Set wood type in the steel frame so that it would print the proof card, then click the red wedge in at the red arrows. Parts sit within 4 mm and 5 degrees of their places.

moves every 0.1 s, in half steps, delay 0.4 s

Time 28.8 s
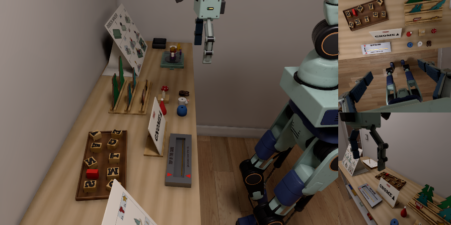C535 R530592464499600500490500600138e611489468

hold
B502502498
B507508494
B513515488
B519522482
B523527477
B527531475
B528532474
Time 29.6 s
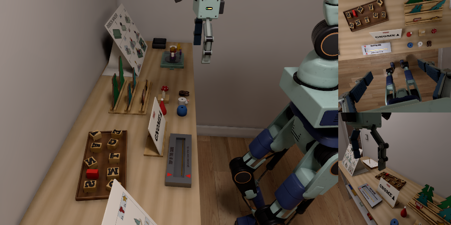C535 R528592463499600499492500600138e610489467

B528531474
B525528476
B521524480
B516518484
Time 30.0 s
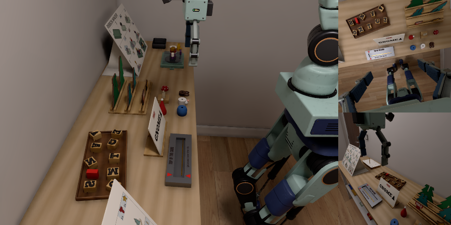C535 R517592457499600500500500600138e599489454

B510512490
hold
hold
hold
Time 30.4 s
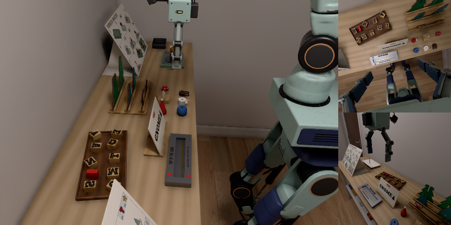C535 R509592453499600500505500600138e591489446

hold
hold
hold
R498500500500500500460
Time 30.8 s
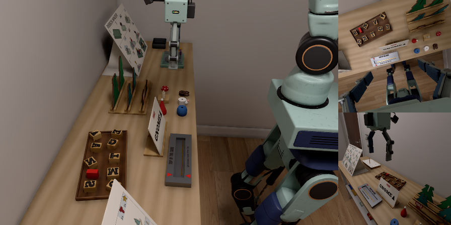C535 R508592453499600500507500600138e589489444

R490506496500498500460
R480514491500496500460
R461526484500494500460
R445534474500492500460
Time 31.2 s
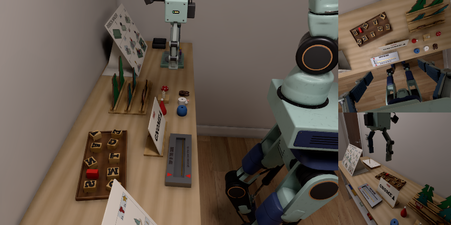C535 R507592453499600500507500600138e589489444

R427544469500490500460
R412554461500488500460
R404560458500488502500
R404560458500488502500
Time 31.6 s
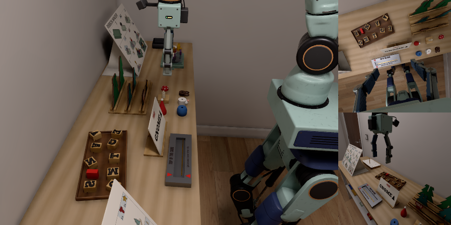C535 R500597449500600500502500600090e580491446

R404560458500486502500
R404560458500486502500
R402560458500486502500
R402560460500486504500
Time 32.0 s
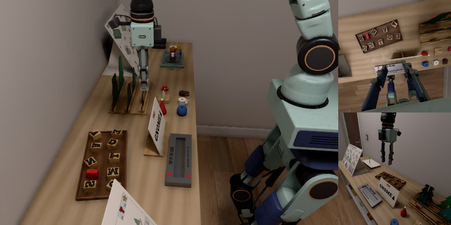C535 R480610441501600500493500600050e559502449

R404558460500488504500
R410556462500488502500
R421550465498488502500
R435540473498490504500
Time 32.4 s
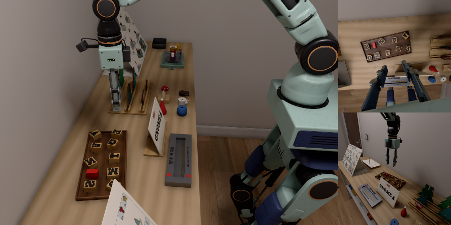C535 R459623432501600500483500599050e539519446

R455526482500494504500
R469516487
R484508495500498502500
hold
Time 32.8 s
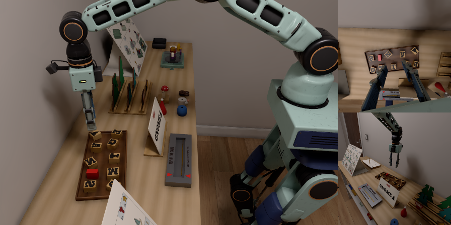C535 R442634425501600500475501597050e525540440

hold
hold
hold
R510506512500508500500
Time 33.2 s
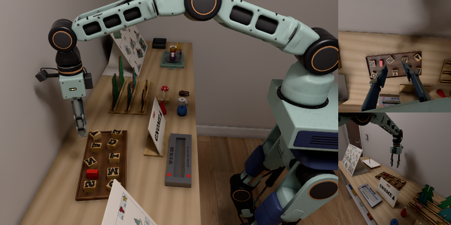C535 R438636423500600500473500596050e523547437

R523516523500518500500
R538528543500532500500
R550540556500544500500
R558546562500550500500
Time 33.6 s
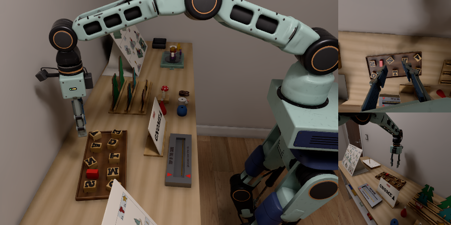C535 R439637424500600500475500597050e523545438

R558546560500548500500
R544546544500536500500
R525546527500522500500
R510542512
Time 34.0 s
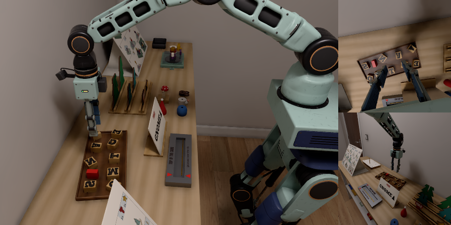C535 R449645435500600500505500600050e528536444

R504532504
R500518500
hold
R500500500500500500500
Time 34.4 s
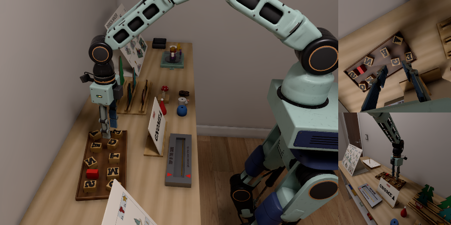C535 R456654442499600500524500597050e529534447

hold
hold
hold
R500510498
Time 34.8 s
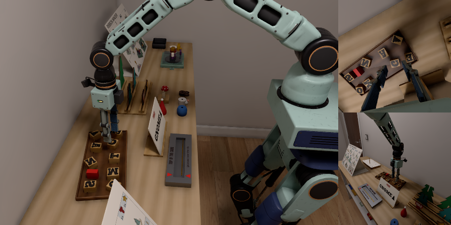C535 R456657442499600500524500597050e528536447

R502520498
R502528498
R502532500500502500500e488522506
R502532500
R500522500500500500460
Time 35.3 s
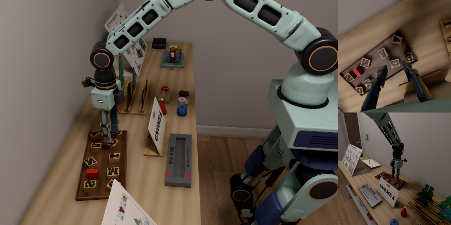C535 R456657442499600500524500597050e528536447

R500512500500500500460
R500504500500500500460
R500500502500500500460
R500498500500500500466
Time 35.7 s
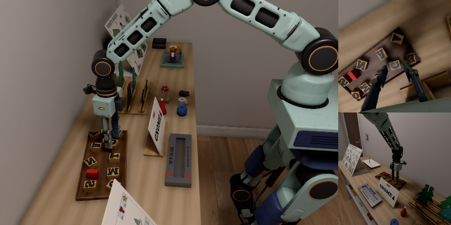C535 R456665441500600500525500597050e525541448

hold
R500496500
R500484500
R500464500
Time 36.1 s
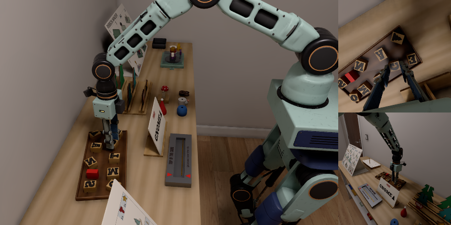C535 R456666441500600500524500597033e525541448

R502434500500498500500
R508412502500492500500
R526404505500474498500
R546412506500454498500
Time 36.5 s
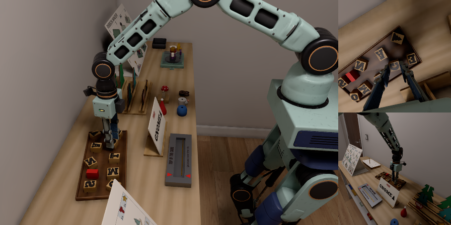C535 R456664441500600500524500597033e526540448

R558416508500442498500
R566418509500434498500
R568426509500430498500
R572436509500432498500
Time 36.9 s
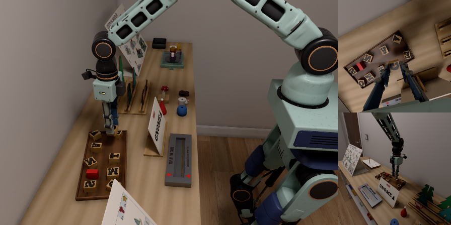C535 R460645442499600500511500599033e535524450

R576452509500432496500
R578468511500430496500
R580492511500430498500
R584510511500432498500e553472522
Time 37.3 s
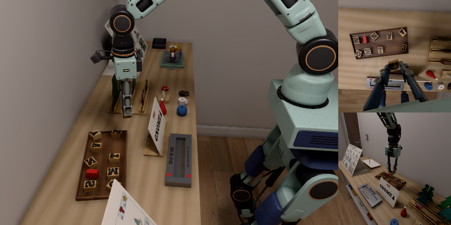C535 R474628444499600500463499593033e551509455

R590528508500434498500
R590544508500434498500
R584558509500438498500
R574568509500446498500
